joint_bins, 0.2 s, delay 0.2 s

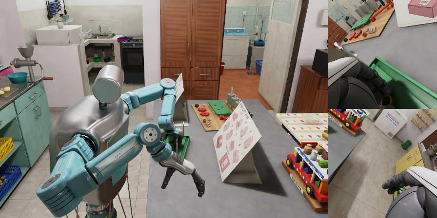R joints 129 70 -90 112 85 -85 43, 493 -330 283, 0 0 -100, 100 0 0, 96, tips 15 -12 123, 21 106 124, 4 106 125. L joints 112 53 -120 139 66 -107 161, 372 306 41, 2 1 -100, -26 -96 -1, 16, tips 15 -32 124, 24 -62 125, 7 -64 125. Torso joints 262. Base. Camera 582 -984 854, -20 89 -41, 98 22 -1

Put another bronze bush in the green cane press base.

128 128 128 128 128 128 128 255 128 128 128 128 128 128 128 128 128 128 128 128 128 128 128 128 43 127 134 130 129 125 129 128 125 129 128 128 128 128
